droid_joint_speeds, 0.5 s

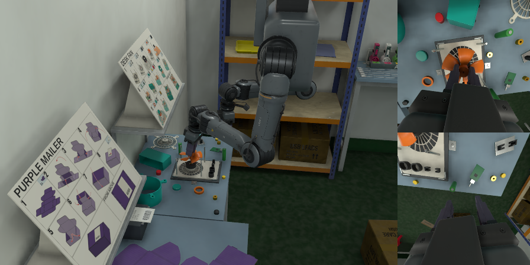R joints -32 5 -12 128 -25 -96 19, 226 -156 136, 0 0 -100, 32 -95 0, 54. L joints 3 5 -44 98 -6 -85 33, 374 -14 106, 19 -6 -98, -30 -95 0, 23. Torso joints 601. Base. Camera 101 1527 1134, 13 -85 -51, -99 -15 0

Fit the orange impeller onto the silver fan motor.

[0.00, 0.00, 0.00, 0.00, 0.00, 0.00, 0.00, 0.43, 0.00, 0.02, -0.01, -0.01, -0.02, 0.04, -0.02, 0.82, 0.000, 0.000, 0.000, 0.000]
